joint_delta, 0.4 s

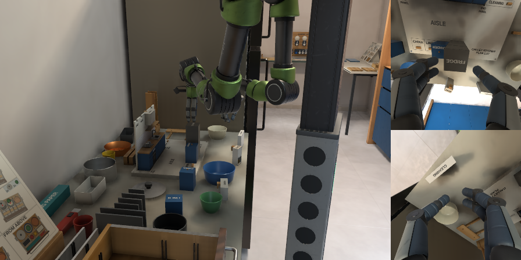R joints 26 -11 111 -40 -96 -98, 332 -422 151, 0 0 -100, 39 92 0, 23, tips 0 -21 146, 12 20 147, -12 20 147. L joints -47 17 88 18 -70 152, 430 -202 209, 0 2 -100, 26 -97 -2, 65, tips 0 41 145, 12 -41 147, -12 -41 146. Torso joints 838. Base. Camera -190 1127 640, 39 -86 -32, -91 -42 0

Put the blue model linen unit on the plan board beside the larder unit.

R508499500503505495501t500500500i500500500m500500500 L495502498495501504501 B484456532
